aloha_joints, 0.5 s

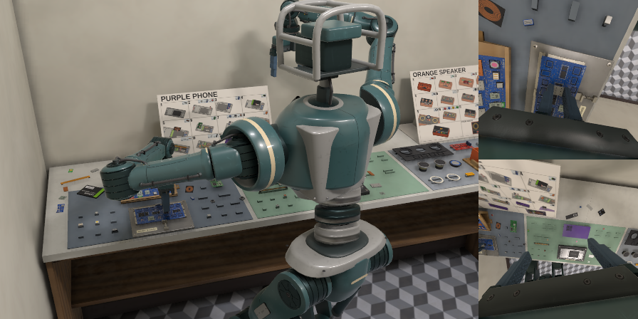R joints 138 43 -116 90 -56 99 -138, 447 -239 377, 0 0 -100, 0 -100 0, 110. L joints 71 62 -88 111 76 -80 -59, 407 278 38, 0 0 -100, -94 34 0, 18. Torso joints 386. Base. Camera -837 886 953, 71 -51 -48, -58 -81 1
[1.235, 1.079, -1.531, 1.944, 1.325, -1.394, -1.034, 0.17, 2.404, 0.744, -2.028, 1.579, -0.985, 1.720, -2.402, 1.00, 0.386, 0.000, 0.000, 0.000]

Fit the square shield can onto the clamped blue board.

[1.220, 1.073, -1.537, 1.934, 1.311, -1.377, -1.034, 0.00, 2.405, 0.744, -2.028, 1.579, -0.985, 1.720, -2.402, 1.00, 0.386, 0.000, 0.000, 0.000]
